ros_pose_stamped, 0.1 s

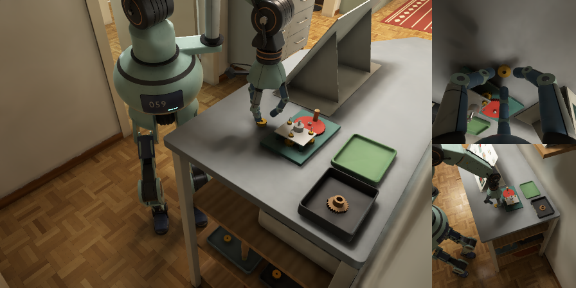R 324 261 44, 0 0 -100, -73 69 0, 38, tips 0 -27 146, 24 13 146, -23 13 146. Base. Camera 958 10 510, -74 14 -65, 20 98 -1
pose: {position: {x: 0.3239, y: 0.2611, z: 0.0442}, orientation: {x: -0.395, y: 0.919, z: -0.001, w: 0.001}}
gripper: {position: 0.0379}
thumb: {thumb_x: 0.0000, thumb_y: -0.0269, thumb_z: 0.1465}
index: {index_x: 0.0235, index_y: 0.0134, index_z: 0.1464}
middle: {middle_x: -0.0233, middle_y: 0.0133, middle_z: 0.1462}
base: {forward: 0.0000, left: 0.0000, turn_left: 0.000}

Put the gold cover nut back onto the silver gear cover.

pose: {position: {x: 0.3239, y: 0.2611, z: 0.0292}, orientation: {x: -0.395, y: 0.919, z: -0.001, w: 0.000}}
thumb: {thumb_x: 0.0000, thumb_y: -0.0272, thumb_z: 0.1464}
index: {index_x: 0.0234, index_y: 0.0132, index_z: 0.1463}
middle: {middle_x: -0.0237, middle_y: 0.0135, middle_z: 0.1462}
base: {forward: 0.0000, left: -0.0003, turn_left: 0.000}
